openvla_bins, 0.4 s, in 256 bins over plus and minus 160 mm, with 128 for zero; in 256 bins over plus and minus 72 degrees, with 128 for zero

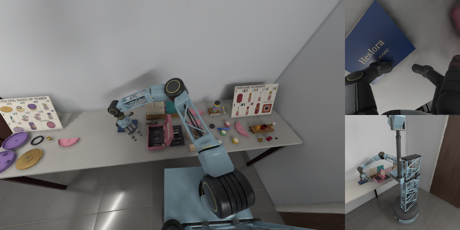R -380 137 1015, 8 68 73, 78 41 -48, 46, tips 0 -36 159, 30 123 158, 0 33 160, -30 125 157. Base. Camera 1703, 0 -63 -78

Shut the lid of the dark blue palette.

157 111 69 132 125 131 76 128 129 127 128 128 128 128 128 128 128 128 128 128 128 128
